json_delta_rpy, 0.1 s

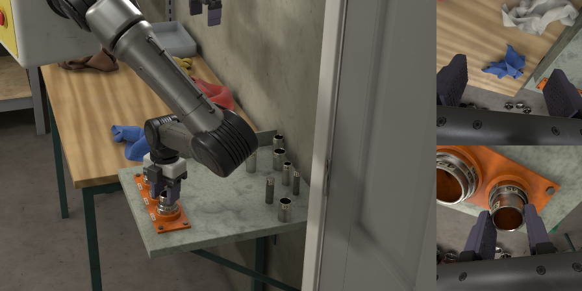R 206 -186 73, 0 0 -100, 40 -92 -1, 37. L 563 240 329, 0 0 -100, 0 -100 0, 94. Camera -450 -1513 1057, 45 74 -50, 86 -51 1

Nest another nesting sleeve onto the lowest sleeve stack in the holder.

{"right": {"position": {"x": 0.5, "y": 0.3, "z": -4.7}, "grip": 0.28}}
